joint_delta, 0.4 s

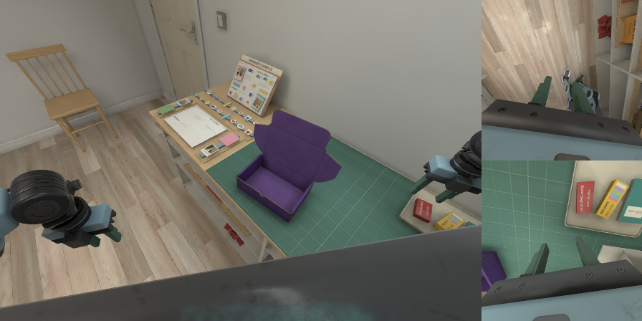R joints 76 95 -83 98 90 -71 40, 319 -599 153, 3 0 -100, -59 -81 -2, 53. L joints 72 68 -78 127 73 -84 64, 334 298 137, 1 -1 -100, 8 -100 2, 40. Torso joints 507. Base. Camera 106 -12 631, 66 -10 -74, -16 -99 0

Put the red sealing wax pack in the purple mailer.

R442412472226585561390500 B500500500
